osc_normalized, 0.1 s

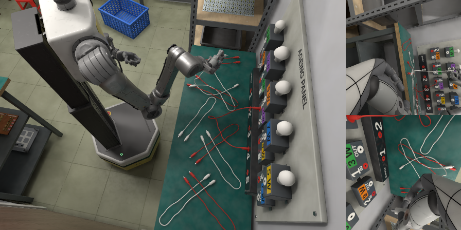R 596 -253 1117, 92 38 5, 7 -4 -100, 0, tips 18 38 122, 19 61 124, 7 48 68, -12 46 60. L 238 85 878, 10 -96 27, -90 3 44, 11, tips 16 -31 123, 18 -70 124, 7 -47 80, -11 -44 71. Base. Camera 140 -790 1868, 16 42 -90, 92 -39 -2

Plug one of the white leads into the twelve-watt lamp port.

[0.036, -0.120, 0.040, 0.090, -0.018, -0.020, 1.00, 0.000, 0.000, 0.000, 0.000, 0.000, 0.000, 0.000, 0.000, 0.000, 0.000, 0.000, 0.000, 0.000, 0.000, 0.000, 0.000, 0.000, 0.000, 0.78, 0.000, 0.000, 0.000, 0.000, 0.000, 0.000, 0.000, 0.000, 0.000, 0.000, 0.000, 0.000, 0.000, 0.000, 0.000]
